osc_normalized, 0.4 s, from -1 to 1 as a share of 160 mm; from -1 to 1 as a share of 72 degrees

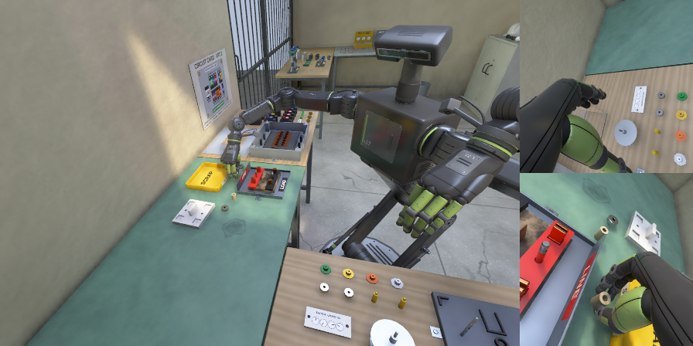R 556 -343 885, 0 0 -100, 65 76 0, 11, tips 15 34 124, 24 61 125, 6 59 125, -10 43 56, -22 42 51. L 337 371 1172, 0 0 -100, -100 0 0, 96, tips 15 12 123, 21 -106 124, 4 -106 125, -13 -107 122, -28 -104 102. Base. Camera 737 584 1537, -25 -78 -58, -93 36 -8

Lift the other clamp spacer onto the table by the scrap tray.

[-0.001, 0.003, -0.021, -0.002, -0.001, 0.021, 1.00, 0.000, 0.000, 0.000, 0.000, 0.000, 0.000, 0.000, 0.000, 0.000, 0.000, 0.000, 0.000, 0.000, 0.000, 0.000, -0.002, 0.002, 0.000, 0.000, 0.000, 0.000, -1.00, 0.000, 0.000, 0.000, 0.000, 0.000, 0.000, 0.000, 0.000, 0.000, 0.000, 0.000, 0.000, 0.000, 0.000, 0.000, 0.000, 0.000, 0.000]
